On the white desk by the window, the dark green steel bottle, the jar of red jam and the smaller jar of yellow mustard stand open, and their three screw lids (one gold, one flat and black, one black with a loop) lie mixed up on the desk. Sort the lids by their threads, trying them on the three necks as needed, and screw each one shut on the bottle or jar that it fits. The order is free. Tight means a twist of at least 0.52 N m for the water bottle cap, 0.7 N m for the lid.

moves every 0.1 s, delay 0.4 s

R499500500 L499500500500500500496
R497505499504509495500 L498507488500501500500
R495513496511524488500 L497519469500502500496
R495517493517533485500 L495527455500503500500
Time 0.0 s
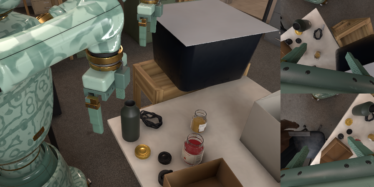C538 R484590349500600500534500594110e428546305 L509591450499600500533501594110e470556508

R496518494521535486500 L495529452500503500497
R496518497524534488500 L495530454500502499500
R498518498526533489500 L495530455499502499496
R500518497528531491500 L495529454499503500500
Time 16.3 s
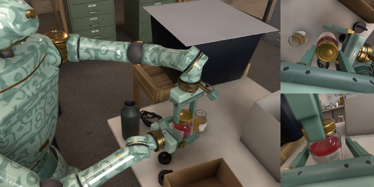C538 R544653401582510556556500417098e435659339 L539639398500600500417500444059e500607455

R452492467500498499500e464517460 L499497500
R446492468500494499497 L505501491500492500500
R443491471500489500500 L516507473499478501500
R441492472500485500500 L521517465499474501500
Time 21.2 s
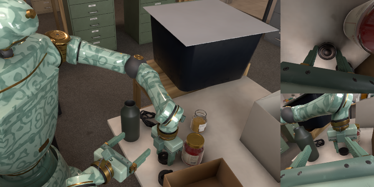C538 R498646375564510576577500436095e405657294 L524677384500600499558500418050e498621451

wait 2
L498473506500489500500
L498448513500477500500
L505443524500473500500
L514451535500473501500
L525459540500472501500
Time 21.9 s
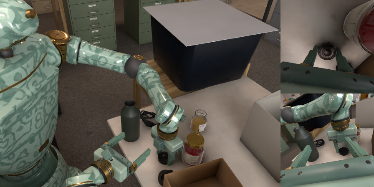C538 R498646375564510576577500436095e405657294 L523676384499600500560500420050e498621451

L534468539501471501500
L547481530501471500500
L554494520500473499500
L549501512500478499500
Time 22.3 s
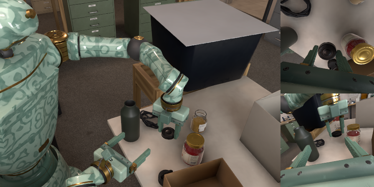C538 R498646375564510576577500436095e405657294 L526655394500600499584499445051e500606461

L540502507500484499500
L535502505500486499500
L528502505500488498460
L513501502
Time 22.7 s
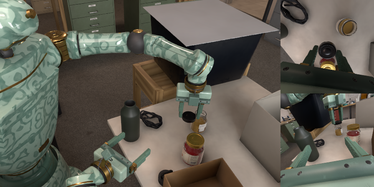C538 R498646375564510576577500436095e405658294 L546647407499600500599501486051e500599462

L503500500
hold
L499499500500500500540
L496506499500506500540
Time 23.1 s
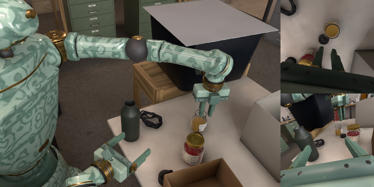C538 R498646375564510576577500436095e405658295 L562648410499600499600501509007e499598446

L492516496500516500540
L490524494500522500540
L490527495501522500533
L492535497501516500500
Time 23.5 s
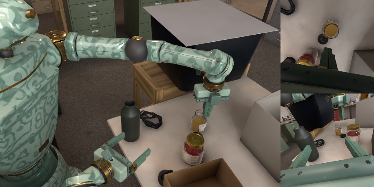C538 R498646375564510576577500436095e405657294 L562648410500600499600500508015e499598445

L496545499500507500500
L499543501
L500532500499500499460
L499518500500500499460
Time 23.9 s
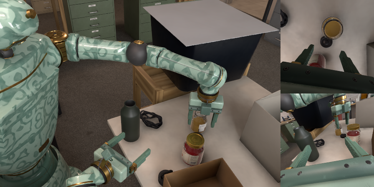C538 R498646375564510576577500436095e405657294 L558660408500600500597500478073e500605450

L499506500500500500460
L499505500500500500490
L499505500500500500490
L499505500500499500490
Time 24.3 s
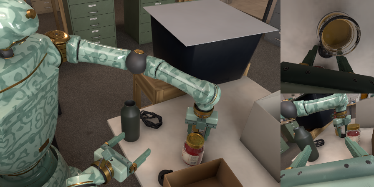C538 R498646375564510576577500436095e405658294 L557675408500600500597500474052e499614450

hold
hold
L499505500500500500500
hold
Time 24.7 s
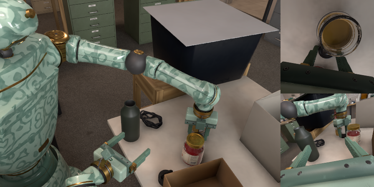C538 R497646375564510576577500436095e405657294 L557676408500600500597500474049e499614449

hold
L499505500500500500510
hold
hold
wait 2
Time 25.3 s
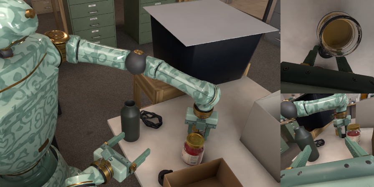C538 R497646375564510576577500436095e405657294 L557676408500600500597500475049e499614449

hold
L500499500500500500460
L499499500500500500460
L499499500500500500460
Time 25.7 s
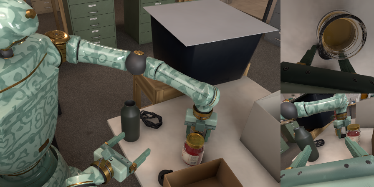C538 R498646375564510576577500436095e405658294 L557677408500600500597500475059e499615449

L500499501500500500490
L500499501500500500490
L499499500500500500490
hold
hold
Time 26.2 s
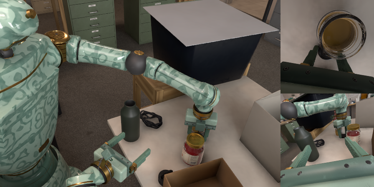C538 R498646375564510576577500436095e405657294 L557677408500600500597500475050e499615449

L500500500
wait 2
L499497500
L499489497
L499478494500499500500
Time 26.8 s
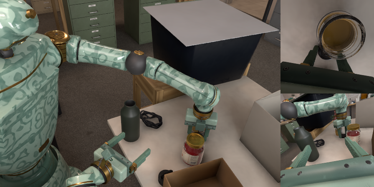C538 R498646375564510576577500436095e405657294 L557677408500600500597500475050e499615449

L499469495500496500500
L500464498500492500500e502479500
L503463502500489500500e502477498
L506463504500487500500
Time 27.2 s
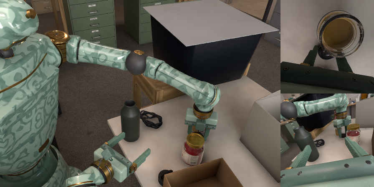C538 R498646375564510576577500436095e405658294 L557675407500600500597500475050e499614449

L509466509500483500500
L511469512500481500500
L507481509500488500500
L502494503500496500500
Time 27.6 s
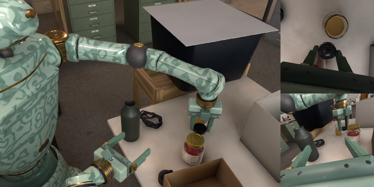C538 R498646375564510576577500436095e405657294 L558660406500600500599500486050e500606449

hold
L500500500
hold
hold
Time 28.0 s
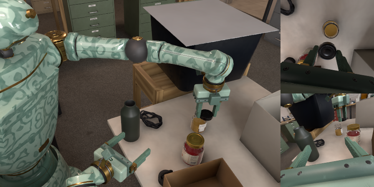C538 R498646375564510576577500436095e405657294 L562648410500600500600500509050e499599445

hold
hold
Le500507497
L500499500
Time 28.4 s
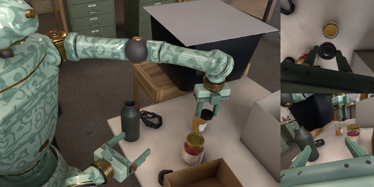C538 R498646375564510576577500436095e405657294 L562648410500600500600500509050e499599445

Le500510496
Le500511496
Le499509495
Le498507494
L499499500e498507494
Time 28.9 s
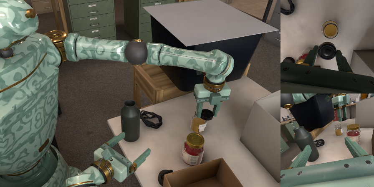C538 R498646375564510576577500436095e405657294 L562648410500600500600500509050e499600444

Le498507494
Le498507493
hold
hold
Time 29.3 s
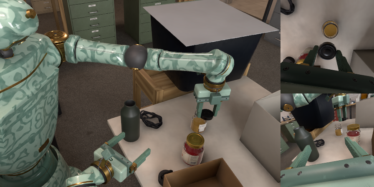C538 R498646375564510576577500436095e405657294 L562648410500600500600500509050e498604442

hold
L497504520
L495510538
L496514532
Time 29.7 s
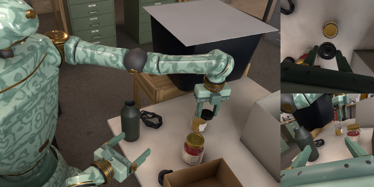C538 R498646375564510576577500436095e405658294 L562648410500600500600500509050e498607439

L497513515
L498510505
L500507502500501500500
L501504501500506500500
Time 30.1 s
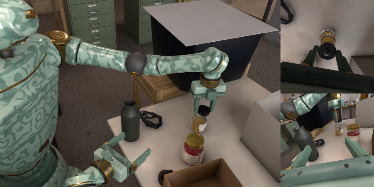C538 R498646375564510576577500436095e405658294 L562650418500600500600500509050e498615448

L501501500500513500500
L500499498500516499500
L498500498500514499500
L497501500500502500500
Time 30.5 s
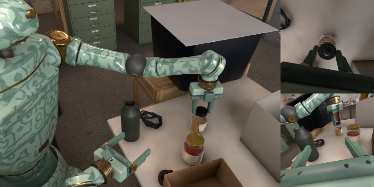C538 R498646375564510576577500436095e405658294 L561656422500600500600500507050e498619451

L498501501500490500500
L499500502500485500500
L500500502500485500500
L501500501500490500500
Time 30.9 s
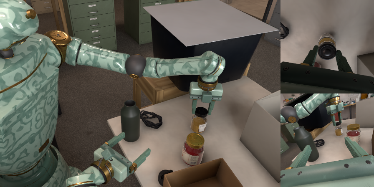C538 R498646375564510576577500436095e405658294 L561656422500600500599500488050e498620451

L501501500
L500502499
L499504500
hold
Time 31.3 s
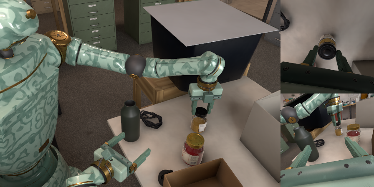C538 R498646375564510576577500436095e405658294 L561656422500600500600500508050e498620452

hold
L499501500500520500500
L499501500500541500500
L499501501501548500500
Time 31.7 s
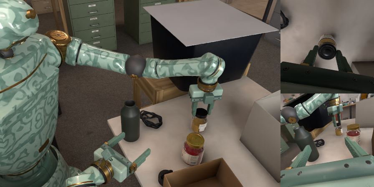C538 R498646375564510576577500436095e405658294 L561657422500600500600500509050e498621451

L500502501501547500500
L500502500500547500500
L499502500500548500500
L499502500501547500500
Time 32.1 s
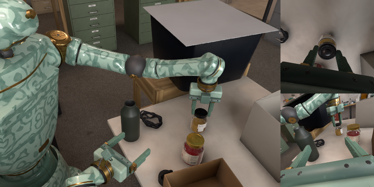C538 R498646375564510576577500436095e405658294 L561658422500600500596500470050e498621451

L500502501501547500500
L500502501501548500500
L499502501501548499500
L499502501501548499500
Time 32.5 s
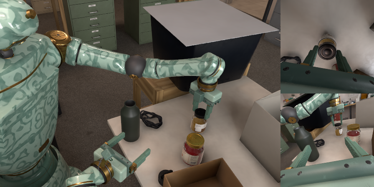C538 R498646375564510576577500436095e405658294 L561658422500600500552500415050e498621451

L500502501501548500500
L500502501501548500500
L500502501501547500500
L499502501501548499500
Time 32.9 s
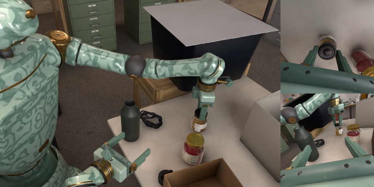C538 R498646375564510576577500436095e405658294 L561658422500600500483500401050e498621451

L499502501501545499500
L500502502501527500500
L500502502501509500500
hold
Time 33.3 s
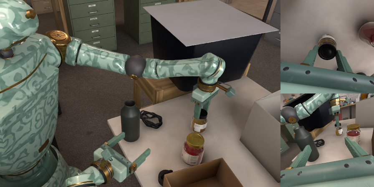C538 R498646375564510576577500436095e405658294 L561658421500600500422499438050e498620451

hold
L500494501
L498487500501498500500
L487483493500483499500e501497511
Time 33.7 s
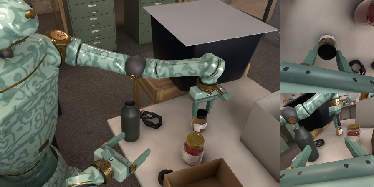C538 R498646375564510576577500436095e405658294 L561658421500600500406500467050e498621451

L475484486499467499500e501496526
L467486484499458501500e502491531
L464487483498454502500e502487527
L468489485499452501500
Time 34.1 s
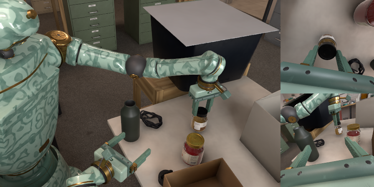C538 R498646376564510576577500436095e405658294 L560655421500600500408500462050e498620451

L476490491499451501500
L483492495499451501500
L486493496499451501500
R508502509 L486493496499451500500
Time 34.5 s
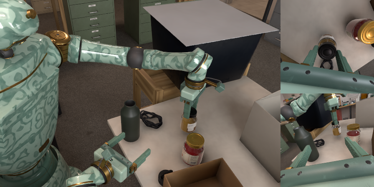C538 R498646375564510576577500436095e405657294 L547649414501600500449501414050e499617462

R521505522 L486493497499451500500
R530507530 L486494498499451500500
R532508531 L487494498500451501500
R531508531 L486493497500451501500e499488504
